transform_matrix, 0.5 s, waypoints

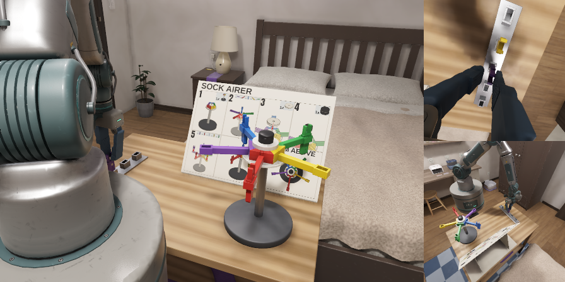R 316 366 78, 0 0 -100, -25 97 0, 22. Camera -121 -410 543, 69 58 -44, 65 -76 1
matrix: -0.967 -0.254 -0.002 0.316 -0.254 0.967 0.000 0.366 0.001 0.000 -1.000 0.078; gripper: 0.022

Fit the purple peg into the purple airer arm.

matrix: -0.967 -0.254 0.000 0.316 -0.254 0.967 0.002 0.364 0.000 0.002 -1.000 0.070; gripper: 0.003
